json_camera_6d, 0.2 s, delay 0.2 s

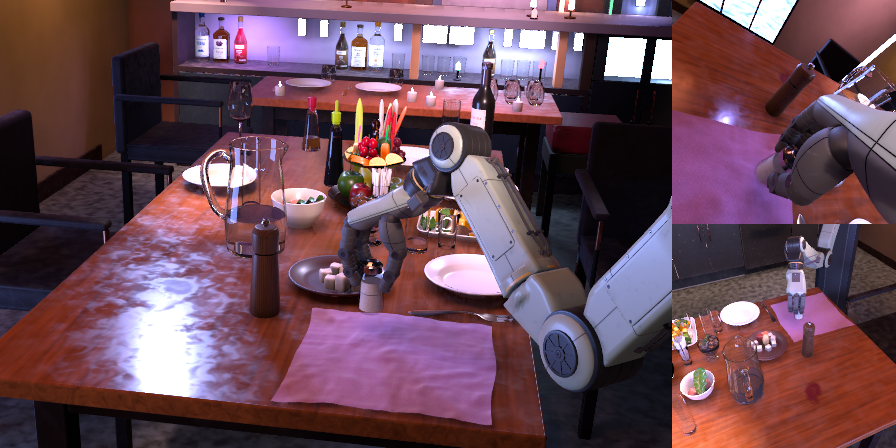R 56 85 1361, -4 94 34, -83 -22 51, 29, tips 20 31 148, 28 79 150, 5 78 150, -16 73 145. Camera 639, 4 -94 -34
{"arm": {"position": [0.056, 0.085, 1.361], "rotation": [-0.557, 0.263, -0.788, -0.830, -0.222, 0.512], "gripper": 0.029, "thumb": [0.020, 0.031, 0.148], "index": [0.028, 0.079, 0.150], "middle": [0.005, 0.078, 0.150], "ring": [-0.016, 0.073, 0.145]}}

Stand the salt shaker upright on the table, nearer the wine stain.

{"arm": {"position": [-0.039, 0.093, 1.327], "rotation": [-0.557, 0.262, -0.788, -0.830, -0.221, 0.512], "gripper": 0.014, "thumb": [0.022, 0.049, 0.144], "index": [0.026, 0.067, 0.147], "middle": [0.005, 0.072, 0.148], "ring": [-0.016, 0.074, 0.146]}}
